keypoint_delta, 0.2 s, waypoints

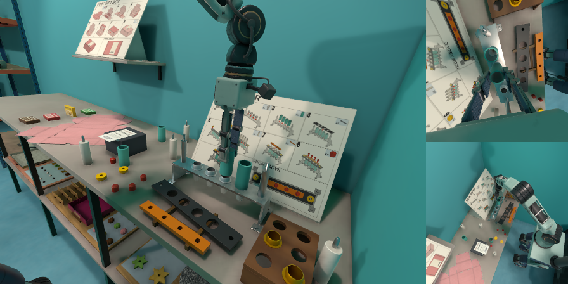R 59 211 448, 0 100 1, -56 1 -83, 34. Base. Camera 1165, 3 39 92, 100 -8 0

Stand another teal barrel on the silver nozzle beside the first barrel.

R500509499498500494503500502 B500500500
